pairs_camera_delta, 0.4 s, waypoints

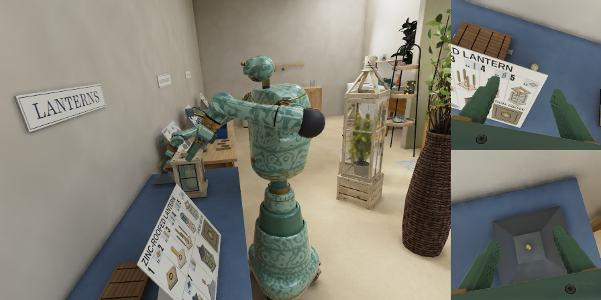R -410 97 1618, -50 82 27, -2 -33 95, 66. L -127 16 879, -56 80 22, -7 -31 95, 65. Base. Camera 689, -10 -94 -33

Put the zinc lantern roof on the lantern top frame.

R: position x=+4 y=+37 z=+12 | L: position x=+0 y=+0 z=+0 | base forward=+0 left=+0 turn_left=+0.0
